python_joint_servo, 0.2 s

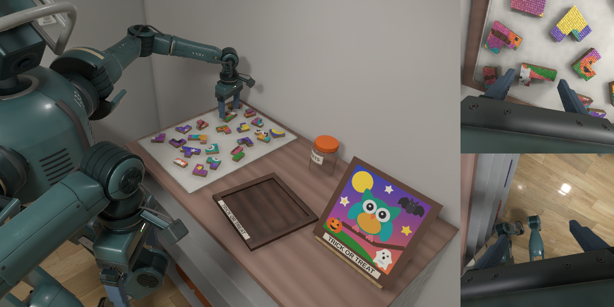R joints 116 58 -94 122 -68 98 -115, 354 -219 251, 0 0 -100, 0 -100 0, 110. L joints 105 93 -120 77 -87 75 -41, 327 641 38, 0 0 -100, -42 -91 0, 78. Torso joints 296. Base. Camera 566 -532 756, -15 78 -61, 98 20 1
right.servo_j([2.027, 1.011, -1.640, 2.134, -1.195, 1.707, -2.000])
right.gripper.move(0.110)
left.servo_j([1.831, 1.625, -2.091, 1.342, -1.525, 1.309, -0.723])
left.gripper.move(0.078)
torso.move(0.296)
base.move(0.000, 0.000, 0.000)

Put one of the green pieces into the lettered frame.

left.servo_j([1.797, 1.609, -2.116, 1.337, -1.503, 1.256, -0.718])
